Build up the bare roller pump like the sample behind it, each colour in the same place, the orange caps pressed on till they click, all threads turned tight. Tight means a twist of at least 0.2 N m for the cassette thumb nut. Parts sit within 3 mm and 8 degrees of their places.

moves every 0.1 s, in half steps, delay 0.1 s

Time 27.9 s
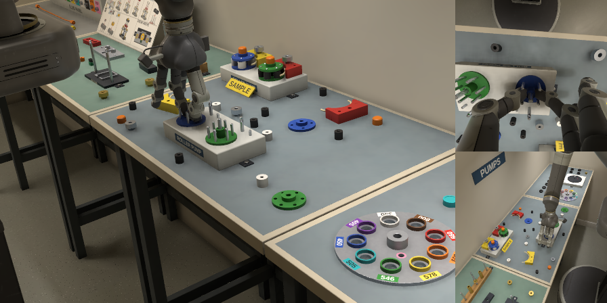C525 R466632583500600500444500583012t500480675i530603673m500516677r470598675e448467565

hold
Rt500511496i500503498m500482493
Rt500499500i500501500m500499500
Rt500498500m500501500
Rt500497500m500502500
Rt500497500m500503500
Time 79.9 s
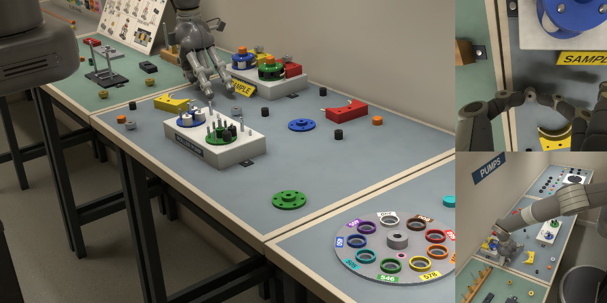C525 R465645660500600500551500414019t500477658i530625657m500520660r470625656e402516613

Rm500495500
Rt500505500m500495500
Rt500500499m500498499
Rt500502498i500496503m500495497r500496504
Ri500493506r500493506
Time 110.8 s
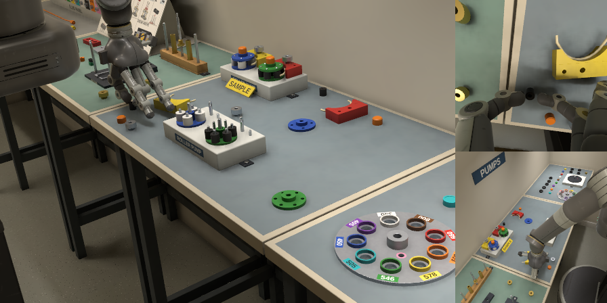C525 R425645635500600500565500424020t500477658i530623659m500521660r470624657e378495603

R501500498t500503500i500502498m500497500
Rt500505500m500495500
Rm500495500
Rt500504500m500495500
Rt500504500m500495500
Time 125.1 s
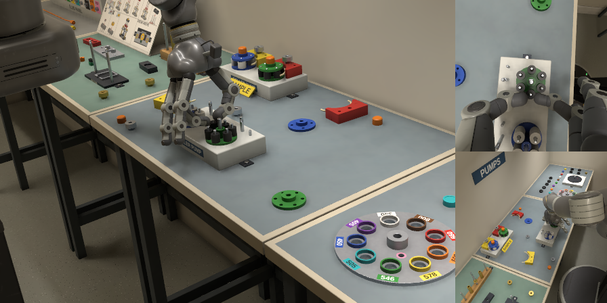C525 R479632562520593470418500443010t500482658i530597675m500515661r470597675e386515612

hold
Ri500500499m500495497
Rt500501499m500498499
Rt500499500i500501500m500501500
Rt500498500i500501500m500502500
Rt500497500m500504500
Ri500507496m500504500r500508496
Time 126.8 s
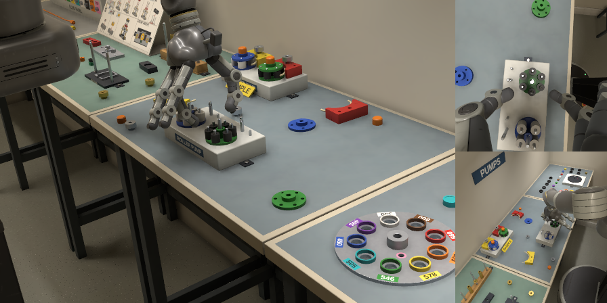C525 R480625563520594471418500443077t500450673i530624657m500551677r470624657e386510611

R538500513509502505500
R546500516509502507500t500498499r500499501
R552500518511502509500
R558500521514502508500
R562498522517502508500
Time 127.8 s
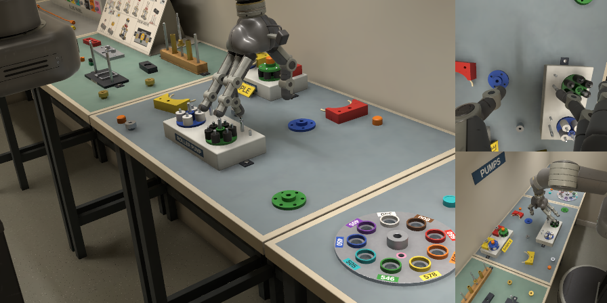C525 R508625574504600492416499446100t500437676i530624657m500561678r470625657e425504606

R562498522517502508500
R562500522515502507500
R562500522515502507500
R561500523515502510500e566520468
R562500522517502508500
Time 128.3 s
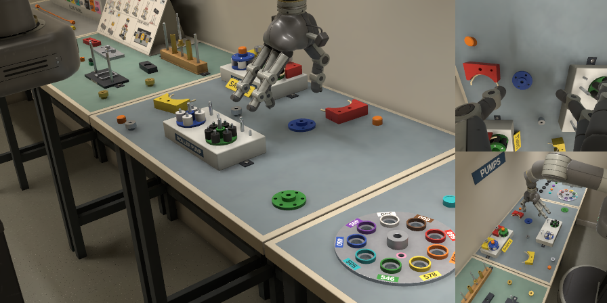C525 R524625580496600506415500448100t500437676i530624657m500561678r470625657e445506598

R562502522517502508500
R561500523517502508500
R559500522515502507500
R558500521515504507500
R552504518513504506500
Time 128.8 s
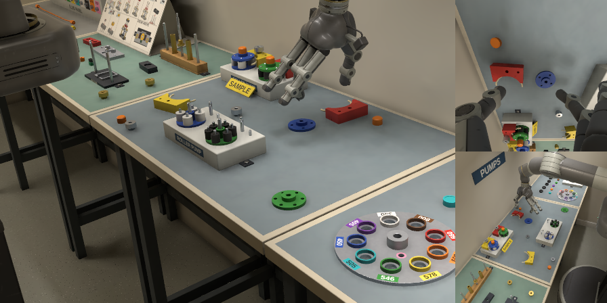C525 R541625587487597519414499450100t500437676i530624657m500561678r470625657e463513587

R546508516512502504500
R538514513510502503500
R530522511509502502500
R519526508507500501500
R512524504504500501500
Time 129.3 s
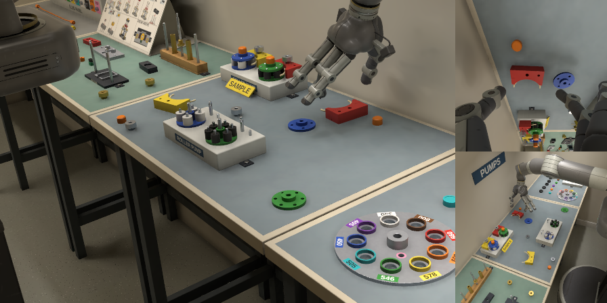C525 R553628592483594529413499451100t500437676i530624657m500561678r470625657e475523576

R506516502
R502510501
hold
R500500500501500498500
hold
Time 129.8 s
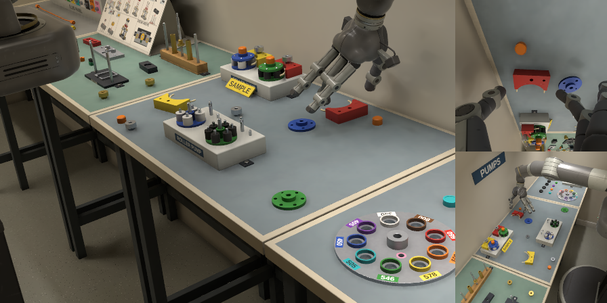C525 R555632592482593531413499451100t500437676i530624657m500561678r470625657e477527574

hold
R497512500
R496524502
R498532503
R499532502
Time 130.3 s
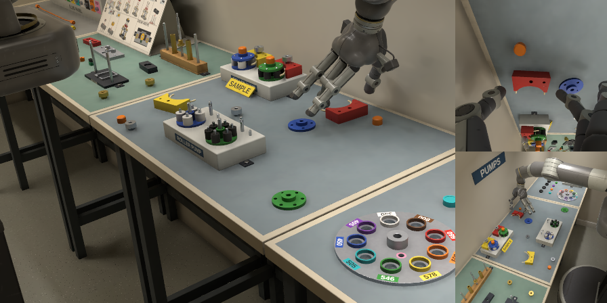C525 R554635592482593531413500451100t500437676i530624657m500561678r470625657e477528574

R500530500
R500526500
R500520500
R500512500
R500504500
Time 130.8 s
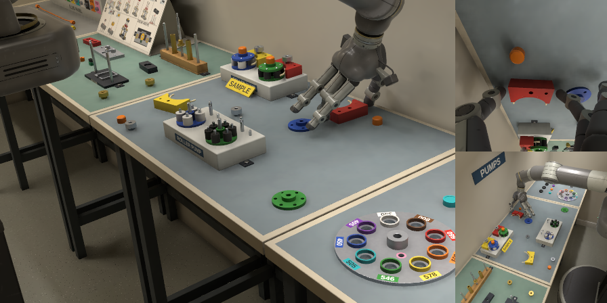C525 R554643593482593531413500451100t500437676i530624657m500561678r470625657e478533573

hold
Rt500505500m500496500
R500500500t500506500m500495500
Rm500495500
Rm500495500
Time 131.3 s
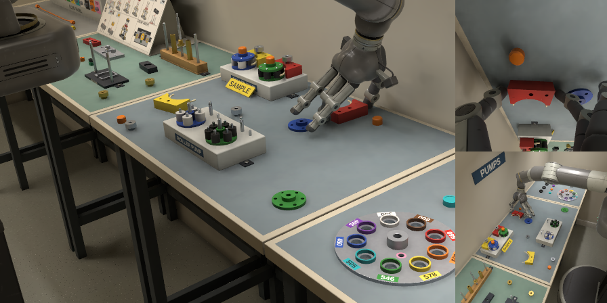C525 R554643593483593531413500451093t500441676i530624657m500558678r470625657e478534573

Rm500495500
Rm500495500
Rt500502500m500495500
Rt500504500m500495500
Rt500505500m500495500
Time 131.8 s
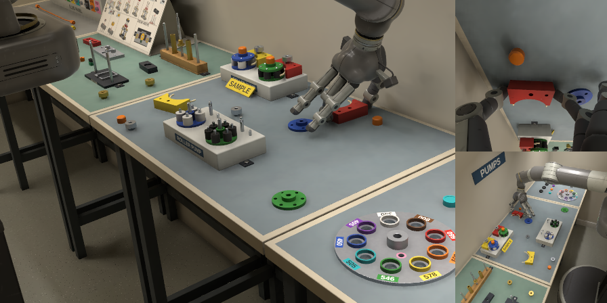C525 R554643593483593531413500451085t500443676i530624657m500552678r470625657e478534573

Rt500505500m500495499
Rm500494500
Rt500513499i500495504m500479497r500496503
Rt500522497i500493506m500466493r500493506
Rt500526496i500492506m500461491r500492507
Rt500528495i500492506m500461490r500492506
Ri500492506m500460490r500492506
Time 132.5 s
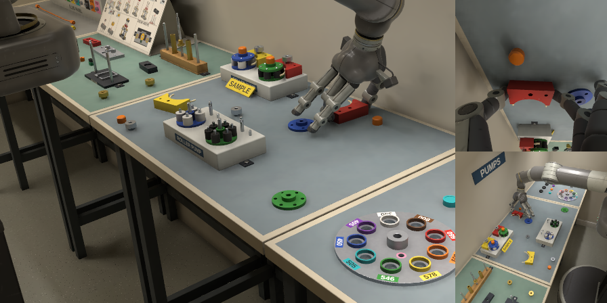C525 R554643593483593531413500451077t500447676i530618662m500548678r470619662e478534573

Rt500527496i500492505r500492506
Ri500492505r500492505
Ri500492505r500492505
R500498500i500492505r500496502
R498490499i500492505r500495503
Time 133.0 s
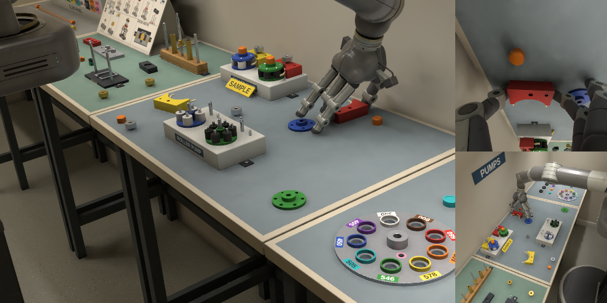C525 R554643593483593531413500451077t500448675i530606670m500548678r470606671e478534573

R496476499500496500500i500491504r500495503
R482446493500484500500e489464514
R463420483500472500500i500496502
R437408470500450500500
R411412457499430502500
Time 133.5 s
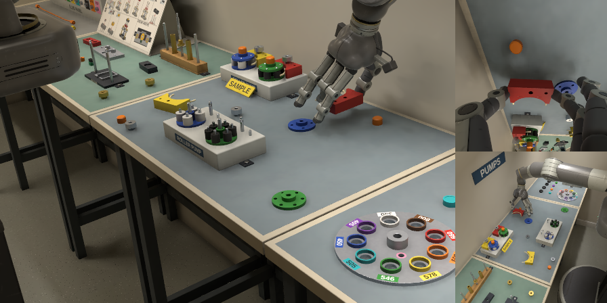C525 R550633591480593529419500442077t500448675i530596675m500548678r470601674e475525576

R398436449499418502500
R388462448499412502500
R386484447498410503500
R385494449498410503500
R386498447498410503500
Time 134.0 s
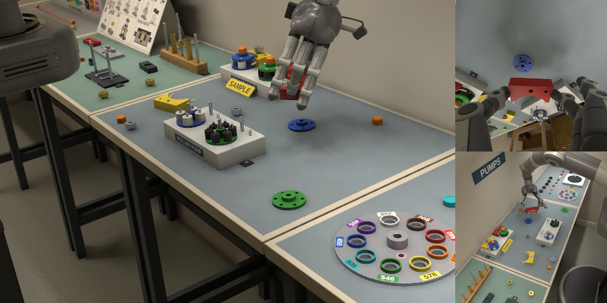C525 R522618577466594508481501402077t500448675i530596676m500548678r470600674e463500581

R389498450498414503500
R406500458498428503500
R429504467498446503500
R459512480498468503500e473492514
R483516492499486502500
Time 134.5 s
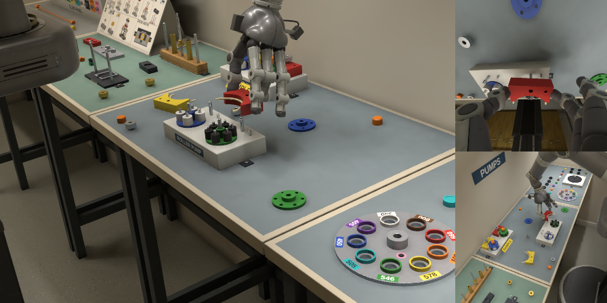C525 R496618564469594483549500413077t500448675i530596676m500548678r470600674e447484584

R495512496
R498506499
hold
hold
hold
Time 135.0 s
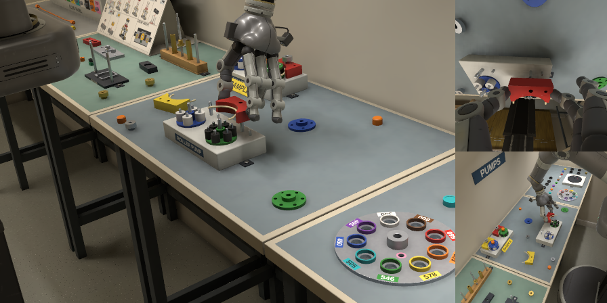C525 R493621563470593481554500416077t500448675i530596676m500548678r470600674e446486586

R499506502501498496500
R497514500502498491500
R497516500
R500514500
R503514500
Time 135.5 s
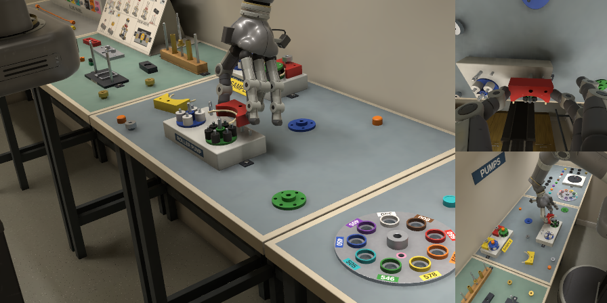C525 R493623563473595481555499417077t500448675i530596676m500548678r470600674e445486586

R502516501
R502518501
R502520501
R502518501
R502516501
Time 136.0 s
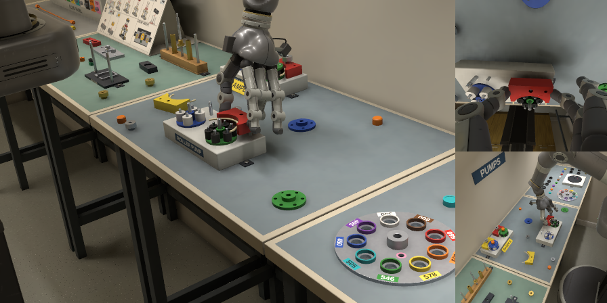C525 R493629563473594481555499416077t500448675i530596676m500548678r470600674e447490587

R502512501
R503508500
R503504500
hold
hold
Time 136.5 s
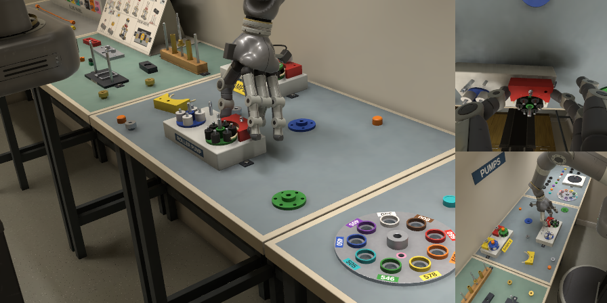C525 R493631563473595481555499416077t500448675i530596676m500548678r470600674e448491588

Rt500514499m500479497
Rt500499500m500499500
Rt500498500m500501500
Rt500498500m500502500
Rt500497500m500503500
Rt500493500i500508496m500508500r500507496
R500500500t500490500i500517491m500510500r500514491
Rt500494500i500520487m500507500r500518488
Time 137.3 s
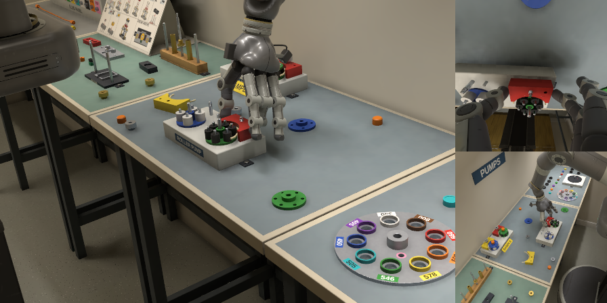C525 R494631563473595481555499416090t500442676i530599674m500555678r470604673e448491588

Ri500519487r500516488
Ri500511491
Rt500501500r500505495
Ri500508493r500505496
Ri500505496
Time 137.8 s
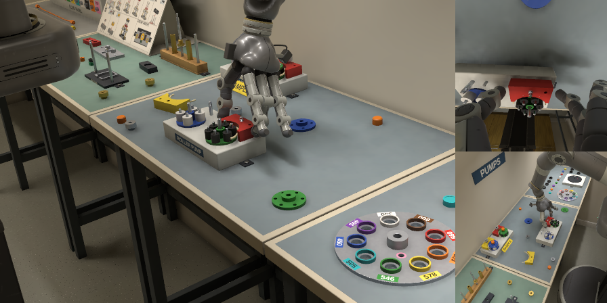C525 R494631563473595481555499416099t500437676i530619662m500560678r470619662e448491588

Ri500505496
Rr500505496
R500494500
R500482500r500502498
R499468502i500502498m500501500
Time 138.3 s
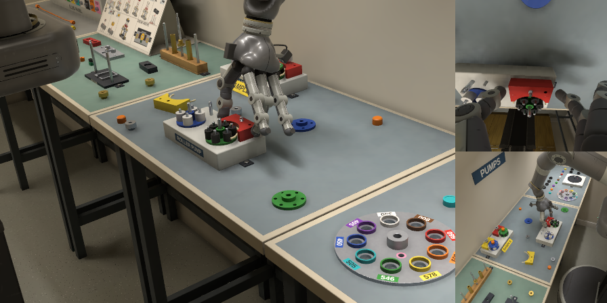C525 R494631563473595481555499416098t500438676i530623658m500560678r470624658e448491588

R496458505500498500500
R488462518501496498500
R474480538502496497500
R460494560502494497500
R445500584504490495500
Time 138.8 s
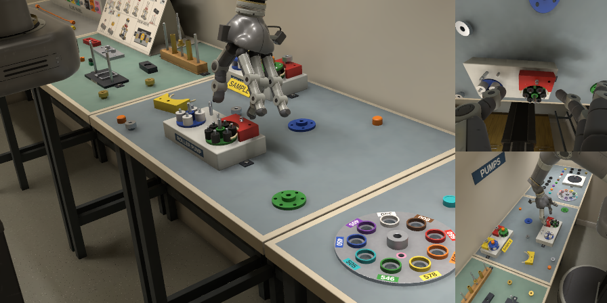C525 R491622568475595482557499418099t500438676i530623659m500560678r470625657e441484587

R440500598505490494500t500499500
R433500600505490494500
R433500603506488492500
R433500603508488493500
R433500603508488493500e431500519
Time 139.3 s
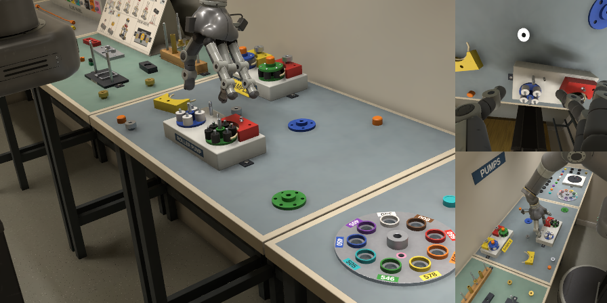C525 R474622594483597484565499424099t500437676i530623659m500560678r470625657e423480593

R433500603507488495500
R436502600507490495500
R441506593507490495500i500503497
R449518577507492495500
R463538555505494497500
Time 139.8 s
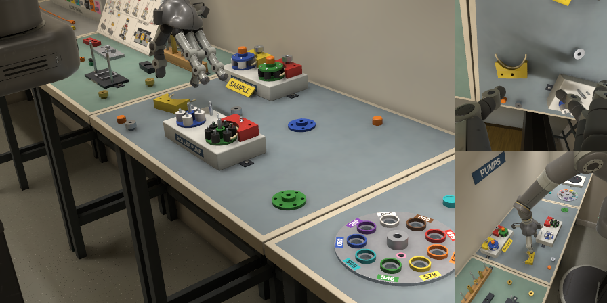C525 R456623621490599488572499431100t500437676i530623659m500560678r470625657e406481597

R479544532504496498500
R494534513
R500520503
hold
hold
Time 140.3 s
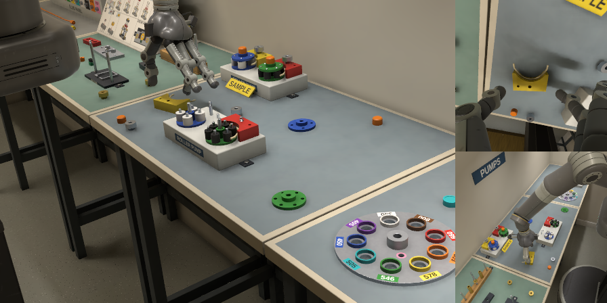C525 R451632630492599490574499433100t500437676i530622659m500560678r470625657e403488602

hold
R498510499
R497522500
R497532500
R499534502
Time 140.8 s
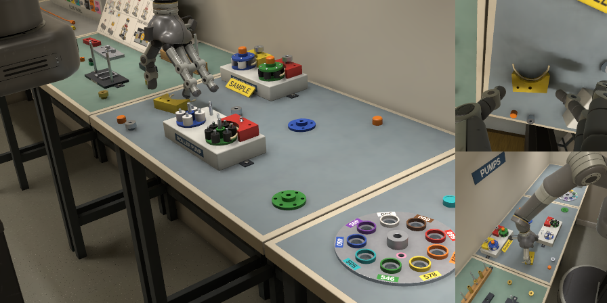C525 R450635630492599490574500433100t500437676i530622659m500560678r470625657e404489603

R498532499
R500526500
R501518498
R500512500
R500506500
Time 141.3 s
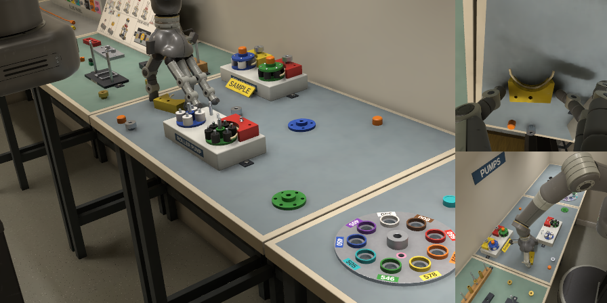C525 R450642630492599490574500433100t500437676i530622659m500560678r470625657e405495605

R501504498502498501500
hold
Rt500505500i500502498m500495500
hold
Rm500495500
R501500498t500503500i500503497m500495500
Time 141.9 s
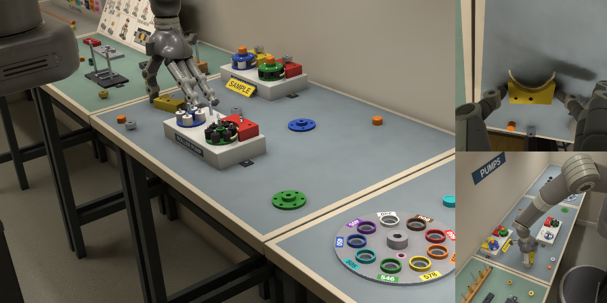C525 R450643630493599490575499433094t500440676i530622660m500557678r470626656e405495606

Rm500495500
Rt500502500m500495500
Rt500503500m500495500
Rt500503500m500495500
Rt500505500m500495499
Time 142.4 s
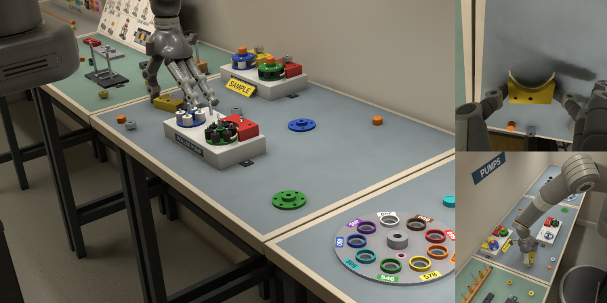C525 R450643630492599490575499433084t500443676i530621660m500551678r470626656e405495606

Rt500501500m500500501
Rt500509500i500502498m500487499r500496504
Rt500519498i500499501m500472495r500493506
Rt500526496i500495504m500461490r500493506
Ri500493506r500492507
Rt500527496i500492506m500460490
Ri500493505
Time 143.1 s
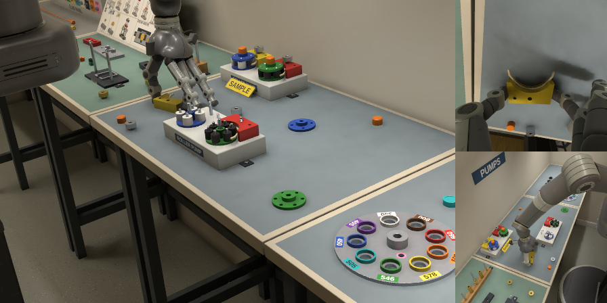C525 R450643630493599489575498434077t500446675i530616664m500547678r470624657e405495606

Ri500495503r500492507
hold
Ri500501499r500491508
R501496498r500490507
R501486498r500491506
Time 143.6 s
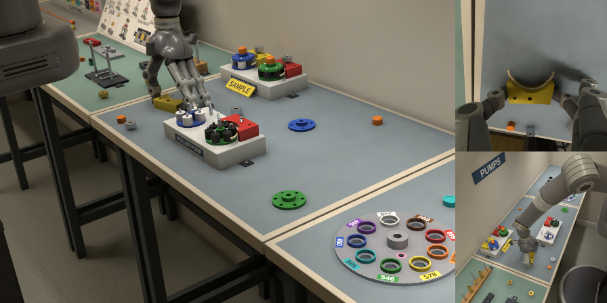C525 R450643630492599490575499434077t500447675i530603673m500547678r470617664e405495606

R504462495502488501500r500492505
R508432486502468501500r500492505
R514412473500444500500r500492504
R522406459500420500500
R527422453500404500500r500495502e511428445
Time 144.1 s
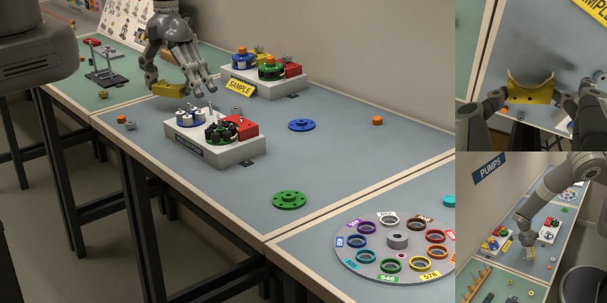C525 R452630627494599490588500453077t500447675i530603673m500547678r470603672e406483599

R531452448497398500500r500495502
R531476448497396500500r500494502
R530490450500398500500
R530498447500398500500
R530500447497398500500
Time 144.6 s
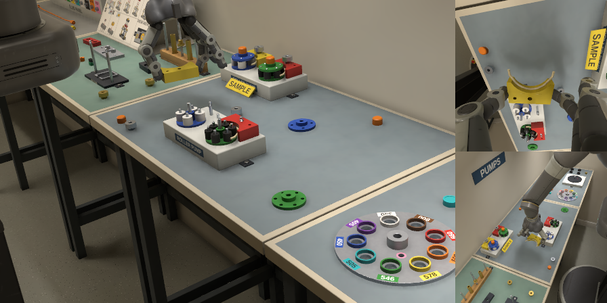C525 R460618613505599490589500546077t500447675i530603673m500547678r470595676e413467585

R531500448497398500500
R531500448500398500500
R530498447500402500500
R527498450500410500500
R525500456500416500500
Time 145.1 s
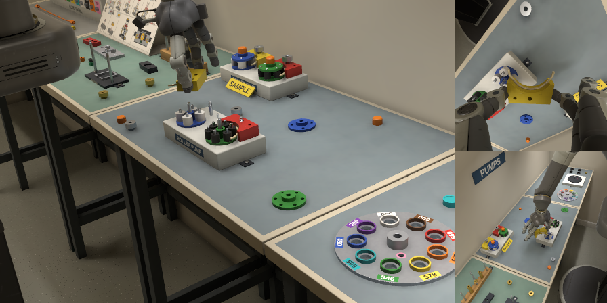C525 R469618599512599498511500599077t500447675i530603673m500547678r470594676e428460571

R524502463500422500500
R522504466499434502500
R513510477499460502500
R505516491502484501500
R498512499500496500500
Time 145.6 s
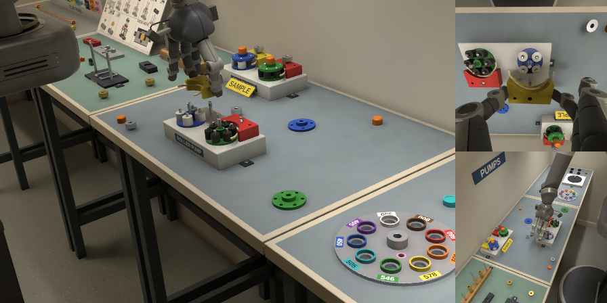C525 R475619589510599506448500585077t500447675i530603673m500547678r470594676e442459557

R501504498500498500500
R501500498
hold
hold
R499502502
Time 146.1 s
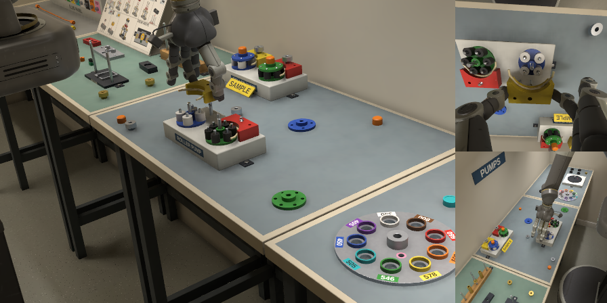C525 R475621589510599507445500584077t500447675i530603673m500547678r470594676e444460557

R500510500500498500500
R500518500
R500522500
R500520500
R500516500
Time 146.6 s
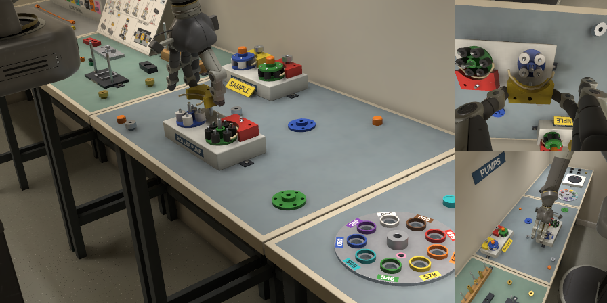C525 R475624589510599507445500583077t500447675i530603673m500547678r470594676e446463560

R500516500
R502518501
R502522501
R502522501
R502518501
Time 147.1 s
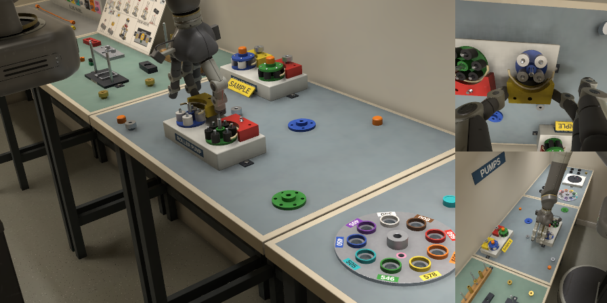C525 R475630589510599507445500583077t500447675i530603673m500547678r470594676e448467564

R502512501
R502510501
hold
hold
Rt500520498i500504497m500469494
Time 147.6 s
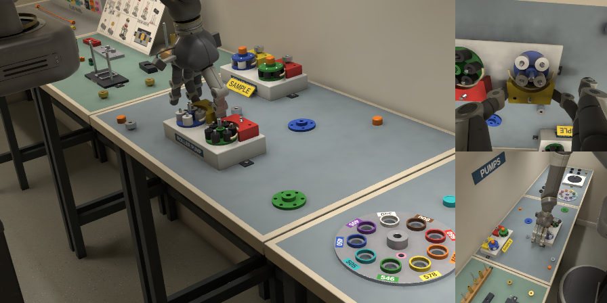C525 R475633589510599507445500583077t500447675i530603673m500547678r470594676e449469566

Rt500507500i500502499m500489499
Rt500499500i500501500m500501500
Rt500498500m500502500
Rt500497500m500503500
Rt500496500i500499500m500503500
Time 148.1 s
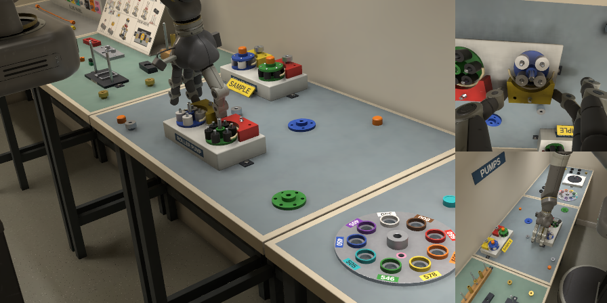C525 R475633589510599507445500583082t500444676i530603674m500550678r470594676e449469566

Rt500490500i500511493m500511500r500513493
R498500499t500492500i500514491m500510500r500522488
Rt500497500i500513491m500507500
Ri500508494r500513492
Ri500508493r500510492
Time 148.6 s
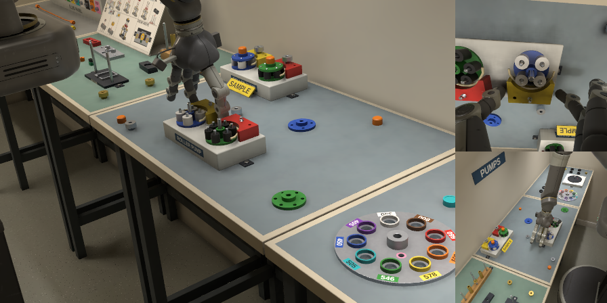C525 R475633589510599507445500583099t500437676i530616664m500560678r470615664e449469566

Ri500507493r500509493
Ri500505496
Rr500504497
hold
R500498500i500505496
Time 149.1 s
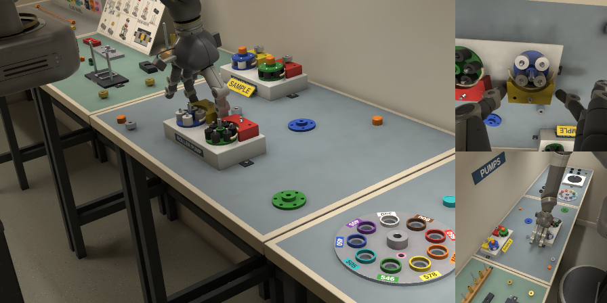C525 R475633589510599507445500583098t500438676i530621660m500560678r470625657e449469566

R500488500
R500476500t500504500m500496500
R500462500t500512500m500488500
R500456500m500488500
R502470501t500509500m500488496
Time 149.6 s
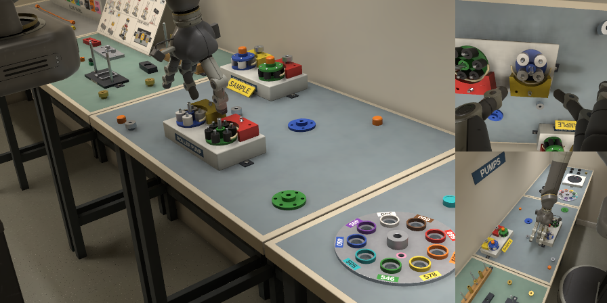C525 R475627590510599507445500583086t500444676i530625657m500553678r470625657e447465563

R503490502t500506500m500488488
R503500505t500509492m500487483
R507500508499500502500t500511487m500489487
R508500509t500512483m500489493
R511500512499500502500t500511488m500490498
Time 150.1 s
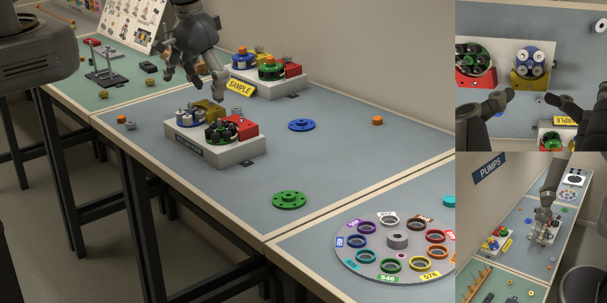C525 R476624591509599506445500583052t500458668i530625657m500533661r470625657e446463560

R512500517499500502500t500508493m500494499
R515500520498500503500t500505498m500496500
R517500521498500503500t500503500m500498500
R520500523498500503500t500503501
R520500526499500504500t500504501
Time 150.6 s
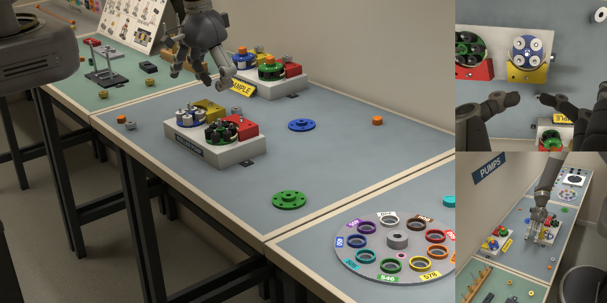C525 R480624596507600504445500583033t500469657i530625657m500525660r470625657e449465560

R519502528499500504500t500496502m500498499
R520506526498500503500t500503501m500500499
R520510526498498503500t500503500m500501500
R520514526498500503500m500501500
R520520523498500503500
